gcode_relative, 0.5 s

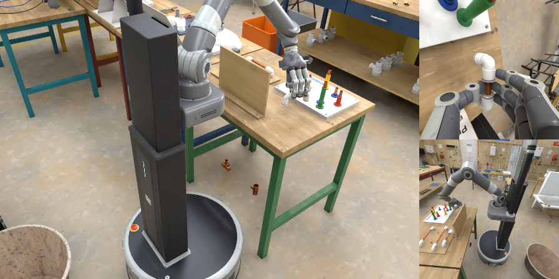R 571 -76 123, -18 -56 -81, -24 -77 59, 9, tips 0 -19 175, 30 19 178, 0 14 178, -30 20 178. Base. Camera -563 -973 936, 47 64 -62, 82 -58 2

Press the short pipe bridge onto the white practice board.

G91 G1 X6.5 Y-0.1 Z9.9 A0.0 B0.0 C0.0 S0.0
